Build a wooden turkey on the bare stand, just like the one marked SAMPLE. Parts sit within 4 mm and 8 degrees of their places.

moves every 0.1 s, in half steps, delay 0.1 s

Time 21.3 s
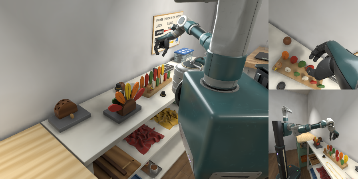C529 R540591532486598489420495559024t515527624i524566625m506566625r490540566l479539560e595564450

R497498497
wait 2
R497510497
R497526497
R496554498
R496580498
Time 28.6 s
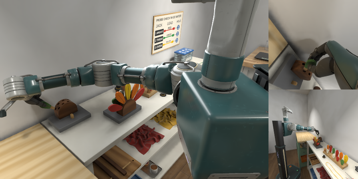C529 R394620433541578547426499567003t516537624i524556625m507556625r490543556l478541551e470577427

hold
hold
R503498499
R513506510502494501500
R522514519502490501500
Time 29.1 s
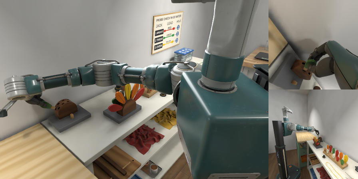C529 R395620434540578548425499566003t516537624i524556625m507556625r490543556l478541551e471578428

R521512516
hold
hold
hold
hold
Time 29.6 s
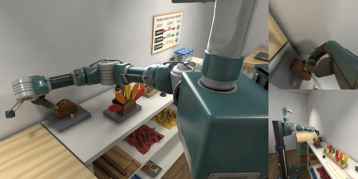C529 R397622436539578549423498564003t516537624i524556625m507556625r490543556l478541551e474579432

hold
hold
R503498499
R504500502
R505504502
R509506504
